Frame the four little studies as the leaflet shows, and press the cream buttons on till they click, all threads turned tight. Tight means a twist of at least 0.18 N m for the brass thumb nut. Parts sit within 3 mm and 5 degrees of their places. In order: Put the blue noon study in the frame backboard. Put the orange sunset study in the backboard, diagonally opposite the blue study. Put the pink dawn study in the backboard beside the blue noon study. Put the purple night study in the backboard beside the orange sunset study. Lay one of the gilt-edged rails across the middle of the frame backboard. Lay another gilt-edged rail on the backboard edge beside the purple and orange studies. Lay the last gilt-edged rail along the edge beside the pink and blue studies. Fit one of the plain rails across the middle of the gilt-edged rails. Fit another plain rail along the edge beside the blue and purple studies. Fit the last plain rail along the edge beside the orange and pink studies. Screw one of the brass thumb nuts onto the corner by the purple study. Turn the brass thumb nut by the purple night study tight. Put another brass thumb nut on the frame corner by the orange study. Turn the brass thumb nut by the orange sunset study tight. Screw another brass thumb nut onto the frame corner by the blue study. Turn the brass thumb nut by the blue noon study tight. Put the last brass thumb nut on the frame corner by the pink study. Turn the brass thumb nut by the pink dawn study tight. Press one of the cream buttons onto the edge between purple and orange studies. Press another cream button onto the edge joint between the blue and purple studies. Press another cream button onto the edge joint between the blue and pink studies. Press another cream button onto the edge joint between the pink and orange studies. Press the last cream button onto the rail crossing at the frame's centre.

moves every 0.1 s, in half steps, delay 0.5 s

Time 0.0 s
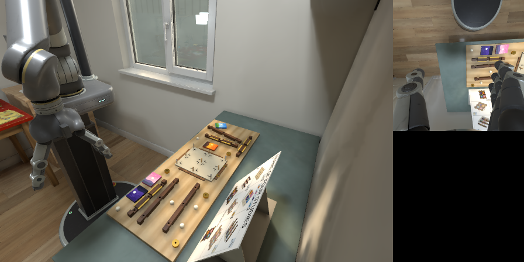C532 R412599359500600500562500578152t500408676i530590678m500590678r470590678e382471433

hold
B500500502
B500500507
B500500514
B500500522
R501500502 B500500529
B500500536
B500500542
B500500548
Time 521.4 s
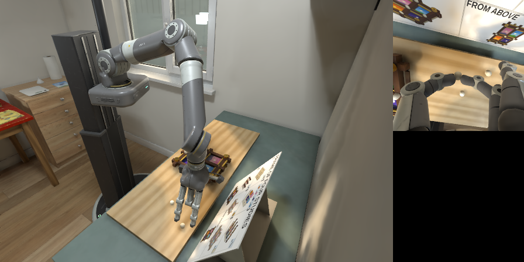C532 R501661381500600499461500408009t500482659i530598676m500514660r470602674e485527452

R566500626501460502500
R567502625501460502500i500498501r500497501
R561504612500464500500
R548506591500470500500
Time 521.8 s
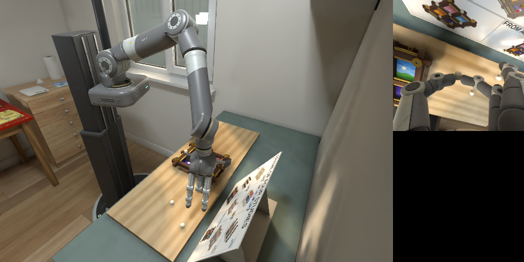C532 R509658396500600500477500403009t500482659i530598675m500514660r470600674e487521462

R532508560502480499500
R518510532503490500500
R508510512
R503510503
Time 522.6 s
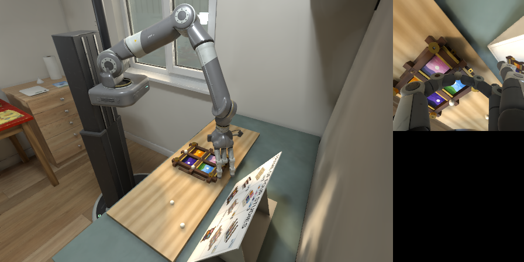C532 R530660435500600500521500402009t500482659i530595676m500514660r470595676e490516486

hold
R500500500500500500500
hold
hold
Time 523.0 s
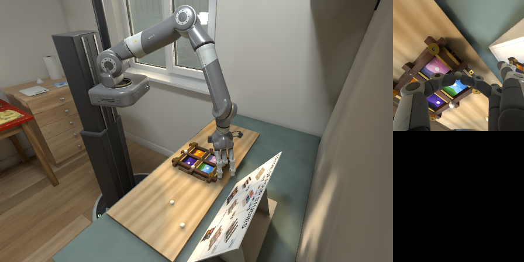C532 R530661435500600500521500402009t500482659i530595676m500514660r470595676e490517486

R496502501
R494504500
R496510498
R497518500
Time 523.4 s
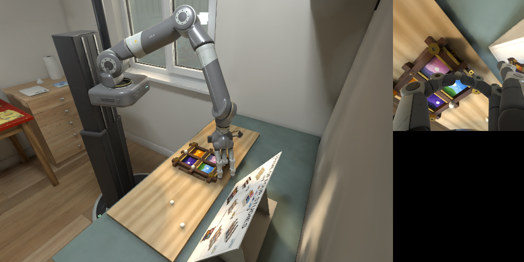C532 R530662436500600500522500402009t500482659i530595676m500514660r470595676e490517486

R498520501
R500518500
R499514498
R499508498
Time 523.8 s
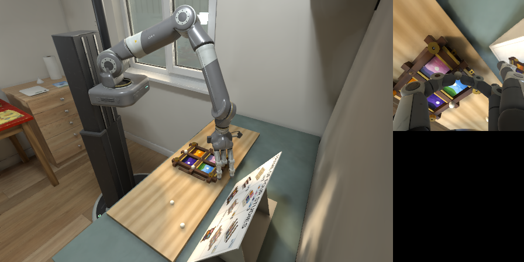C532 R529662435500600500521500402009t500482659i530595676m500514660r470595676e490517486

R500502500
hold
hold
R500504500
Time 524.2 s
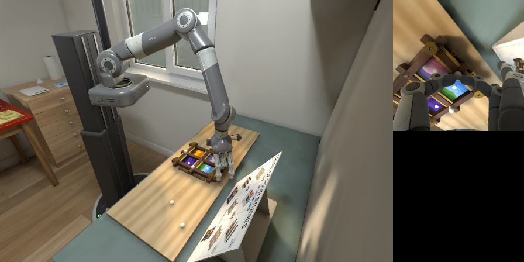C532 R529666435500600500522500402009t500482659i530595676m500514660r470595676e491520485

R500506500
R498514501e505512503
R498518501e507516502
R497524500
R497532500
R497538500
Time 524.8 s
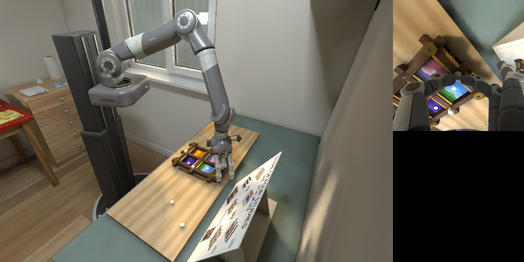C532 R529667435500600500522500402009t500482659i530595676m500514660r470595676e492520484

R497544500
R497544500
R498544501
hold
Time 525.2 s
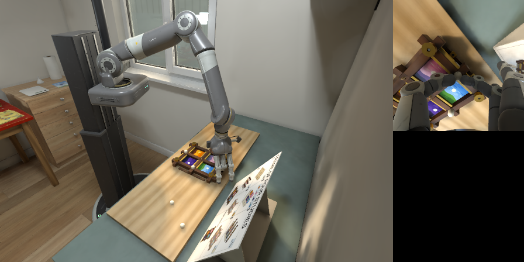C532 R529668435501600500522500402009t500482658i530595676m500514659r470595676e492522484

hold
hold
R497538500
R497534500
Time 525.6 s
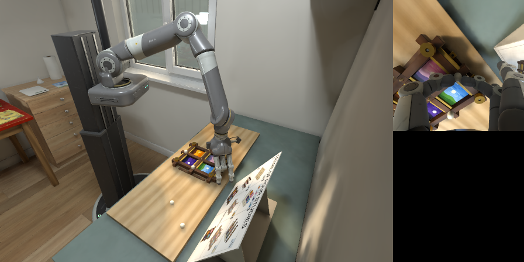C532 R529670435502600500522500402011t500481655i530595676m500515656r470595676e493523484

R497524500
R497514500
R498504501
R498496501
R498494501
R497494500
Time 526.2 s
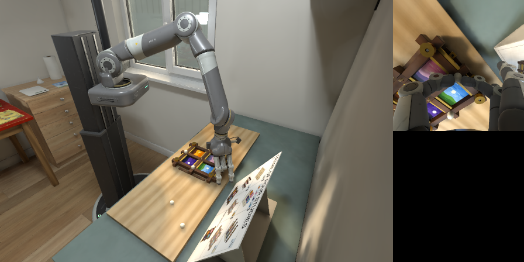C532 R529670435501600500522500402011t500481655i530595676m500515656r470595676e493523484

hold
Rm500474483
R500496500
hold
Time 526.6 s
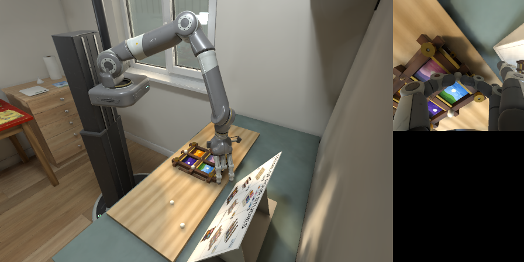C532 R529669435500600500522500402009t500482659i530595676m500514660r470595676e492522484

hold
R500496500
R500494500
hold
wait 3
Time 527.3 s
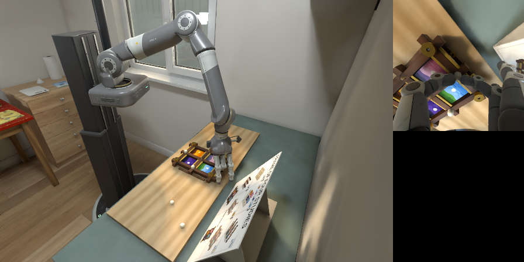C532 R529668435500600500521500402009t500482659i530595676m500513660r470595676e492521485

hold
R500500500
R500504500
R500504500
R498504501
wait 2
Rt500509494m500486492
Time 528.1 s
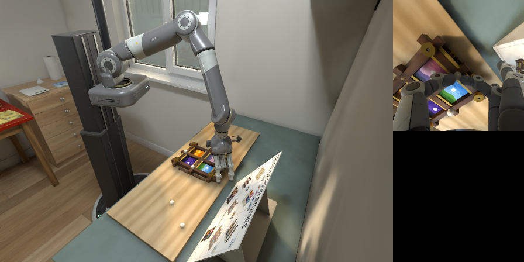C532 R529668435500600500522500402008t500482659i530595676m500513660r470595676e492521485

Rt500501500m500499500
Rt500498500m500501500
Rt500497500m500503500
Rt500496500m500504500
hold
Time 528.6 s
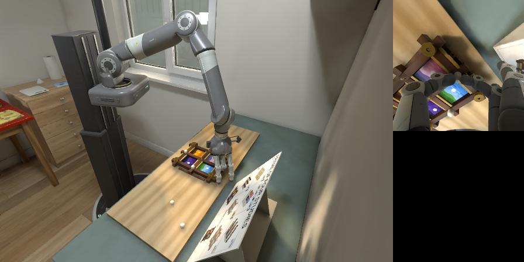C532 R529668435500600500522500402009t500482659i530595676m500513660r470595676e492522484

hold
Rt500500499i500511494r500511494
R500500500t500502499i500517491r500520489
Ri500517490r500520488
Ri500516489r500514491
Ri500512491r500511492
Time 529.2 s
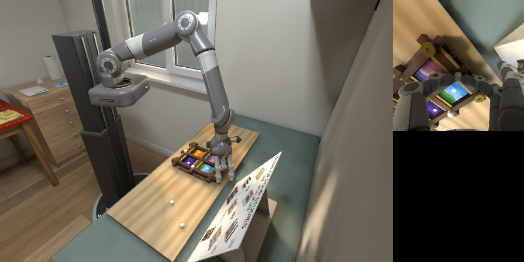C532 R529669435500600500522500402016t500478659i530595676m500517660r470595676e492522484

Rt500501500i500510492r500509493
R500494500t500497500i500506495m500503500
R500484500
R500462500
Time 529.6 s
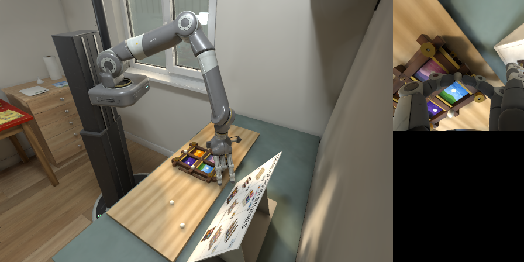C532 R529669435500600500521500402015t500479658i530612667m500518660r470614665e492522484

R500434500r500501499
R499426496500496500500
R492440488500490500500
R482464468501476502500
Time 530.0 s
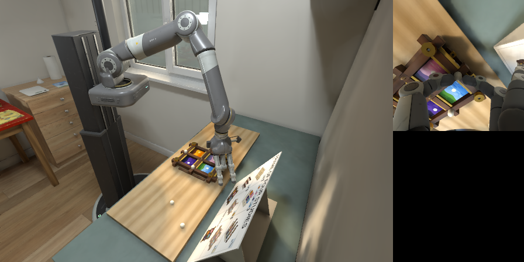C532 R529668435500600500521500402017t500478658i530623658m500519660r470623658e492522485

R468484443501456502500
R454496415500438500500
R441500394500422500500
R435500384500412500500e461494393
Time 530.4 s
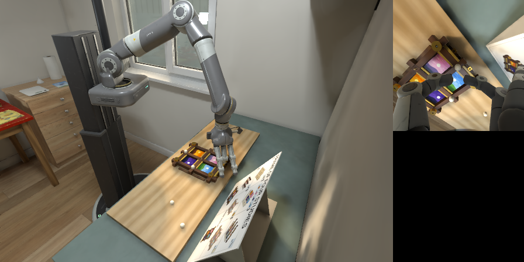C532 R528655435501600500524499403021t500477658i530624657m500520661r470624657e488513487

R434500380500410500500
R432500381500410500500
R432502381500408500500
R432508381500408500500
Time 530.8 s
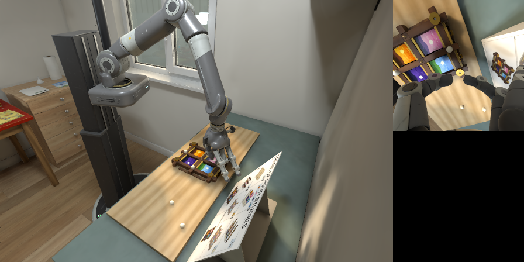C532 R521651420500600500558500419021t500477658i530624657m500520661r470625657e483508476

R432518381498408501500
R436528385497414500500
R448536405499428498500
R460540431500446500500
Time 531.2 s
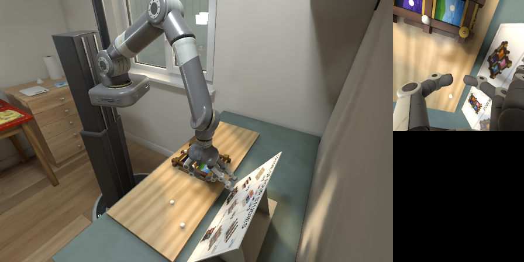C532 R506652394500600500597500475021t500477658i530624657m500521661r470625657e473507451

R478536460500468500500
R491528484499486498500
R496516495
R499506498
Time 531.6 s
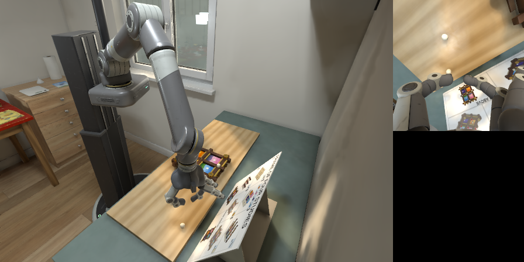C532 R492656368500600500591500541021t500477658i530624657m500521661r470625657e460514429

hold
hold
hold
R504504502
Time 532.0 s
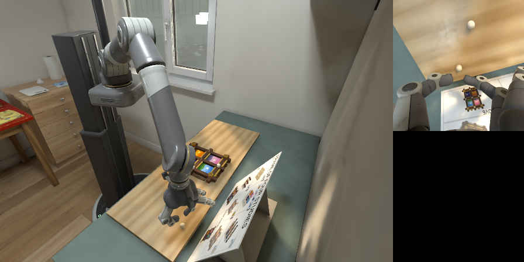C532 R488664360500600501580500560021t500477658i530624657m500521661r470625657e454522419

R507510502
R507524502
R503538500
R500544500
R500540500
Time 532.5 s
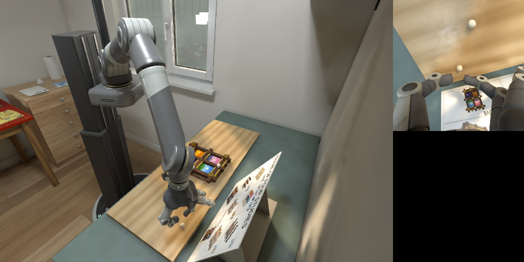C532 R488664360500600500580500560021t500477658i530624657m500521661r470625657e454523419

R500526500
R500514500
R500506500
hold
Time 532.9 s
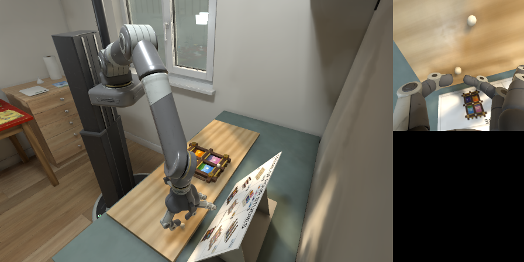C532 R489670360500600500580500560021t500477658i530624657m500521661r470625657e455527418

hold
hold
Rt500506500m500494500
hold
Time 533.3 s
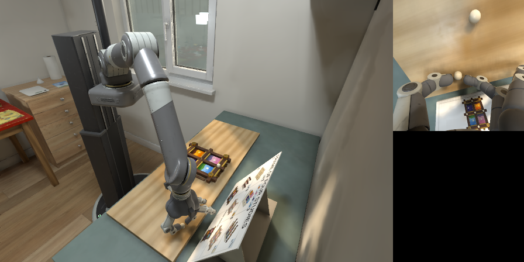C532 R489675360500600500580500560021t500477658i530624657m500521661r470625657e456532416

Rm500494500
Rt500504500m500494500
Rt500501499m500495498
Rt500507495i500497503m500486492r500494505
Rt500511492i500493506m500482487r500493506
Ri500491507m500481488r500492506
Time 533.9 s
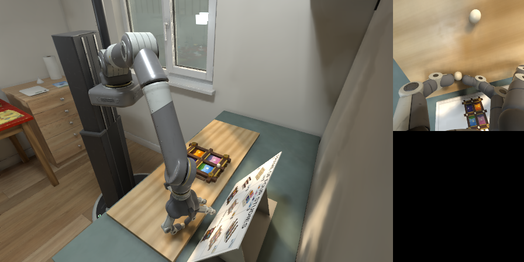C532 R489676360500600500580500560013t500480658i530624657m500517661r470625657e456532416

Rt500513492i500492506m500479487r500492506
Rt500514492i500492506r500492506
Ri500492505m500478486r500492505
Rt500515491i500492505m500477486r500492505
